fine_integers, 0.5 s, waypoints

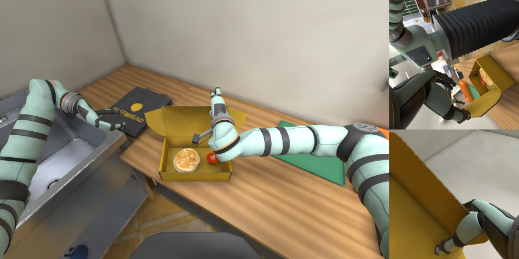R 534 -65 1075, 76 0 -65, 65 0 76, 73, tips 13 -4 105, 18 80 106, 3 83 105. L 477 253 1065, 44 -76 -47, 87 50 0, 58, tips 13 -4 104, 18 -75 105, 4 -74 105. Base. Head 0 45. Camera 109 2 1432, 66 0 -75, 0 -100 0
53404,-6494,107490,17064,17084,7851,7254,1293,-375,10483,1815,7978,10643,345,8301,10522,47684,25304,106476,10654,18411,-6356,5783,1253,-396,10433,1786,-7457,10531,372,-7420,10505,0,0,0,7,7851

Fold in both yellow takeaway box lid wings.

51033,-16990,109772,17959,17887,6968,7383,1266,-352,10439,1807,8206,10573,344,8286,10521,47616,25177,106499,10659,18418,-6344,5757,1264,-384,10431,1705,-7479,10526,371,-7409,10504,7,6,0,2,7851
